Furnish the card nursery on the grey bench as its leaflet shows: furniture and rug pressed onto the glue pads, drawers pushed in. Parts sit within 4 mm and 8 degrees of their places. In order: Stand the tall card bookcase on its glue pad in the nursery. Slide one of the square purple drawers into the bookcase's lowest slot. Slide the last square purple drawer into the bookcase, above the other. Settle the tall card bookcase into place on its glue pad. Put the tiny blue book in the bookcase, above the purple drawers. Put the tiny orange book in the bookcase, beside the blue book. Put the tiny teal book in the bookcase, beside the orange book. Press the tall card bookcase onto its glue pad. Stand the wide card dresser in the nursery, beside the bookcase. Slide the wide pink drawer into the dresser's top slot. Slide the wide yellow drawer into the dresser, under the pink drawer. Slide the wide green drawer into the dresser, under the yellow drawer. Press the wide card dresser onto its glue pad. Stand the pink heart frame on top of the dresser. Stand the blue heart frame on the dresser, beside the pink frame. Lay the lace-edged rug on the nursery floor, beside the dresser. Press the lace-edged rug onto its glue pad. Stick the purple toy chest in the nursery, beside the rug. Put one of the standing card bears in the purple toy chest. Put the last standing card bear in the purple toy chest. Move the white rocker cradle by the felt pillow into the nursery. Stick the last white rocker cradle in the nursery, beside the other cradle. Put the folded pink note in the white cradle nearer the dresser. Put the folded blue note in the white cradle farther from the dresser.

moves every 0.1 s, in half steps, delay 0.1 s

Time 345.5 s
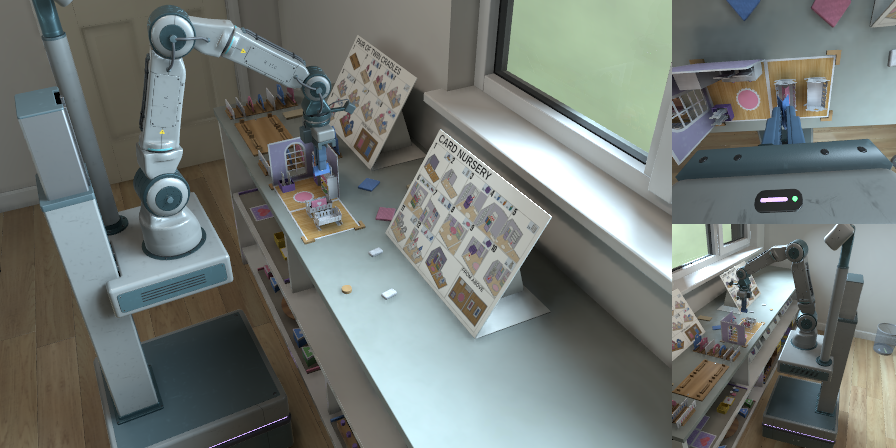C536 R485720613501600501539500408006e410616596

R512570430
R510554444
R505536462500502500500
R501518480
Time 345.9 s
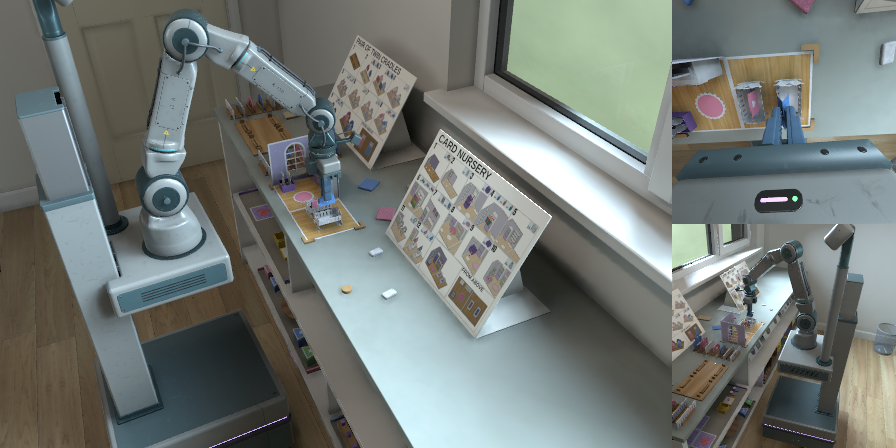C536 R487732601501600500539500408006e418618596

R501506494
hold
hold
hold
R500514500
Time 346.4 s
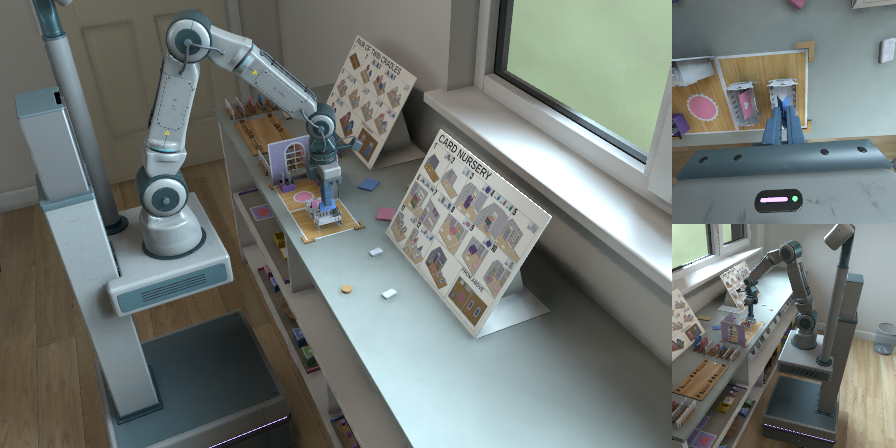C536 R487733600501600500538500408006e418618596

R501528498
R501532498
R500526500
R499522502
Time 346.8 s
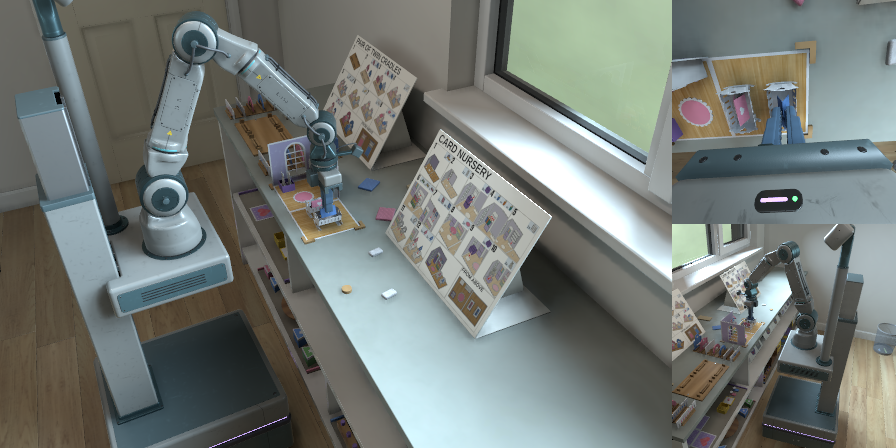C536 R487739600501600500538500408006e422620597

R500518500
R500510500
hold
hold
